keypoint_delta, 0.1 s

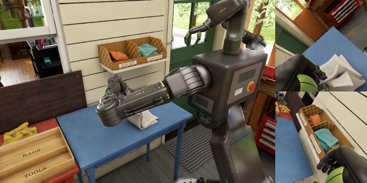R 346 307 1246, -21 98 3, -96 -21 20, 28, tips 15 25 124, 21 68 125, 4 68 125, -12 68 121, -27 70 109. L -30 603 959, 0 100 7, -83 4 -55, 0, tips 17 -38 125, 24 -54 127, 3 -49 125, -13 -47 122, -27 -49 109. Base. Camera 1536, -1 46 89, 100 2 0

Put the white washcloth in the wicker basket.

R500500500504501499496499501t500500500m500501500r500500500l500500500 L516504511490499494489501495t502465482i495520491m502507496r500500500l500500500
